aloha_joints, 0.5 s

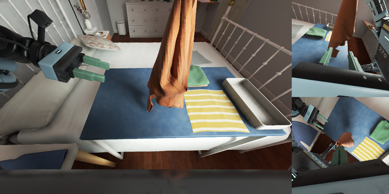R joints 156 25 -69 78 -58 108 22, 451 -88 1263, 9 33 -94, 76 -63 -15, 3. L joints 104 62 -58 116 -45 54 -46, 454 129 1050, 0 -94 -35, -100 0 1, 50. Torso joints 338. Base. Head 0 52. Camera 212 0 1232, 62 0 -78, 0 -100 0
[1.809, 1.086, -1.010, 2.031, -0.779, 0.940, -0.807, 0.45, 2.731, 0.434, -1.206, 1.356, -1.010, 1.885, 0.377, 0.02, 0.338, 0.000, 0.000, 0.000, 0.000, 0.899]

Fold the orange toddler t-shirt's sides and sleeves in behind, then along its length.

[1.835, 1.075, -1.040, 2.036, -0.772, 0.912, -0.803, 0.45, 2.785, 0.430, -1.267, 1.357, -1.004, 1.872, 0.708, 0.03, 0.338, 0.000, 0.000, 0.000, 0.000, 0.899]
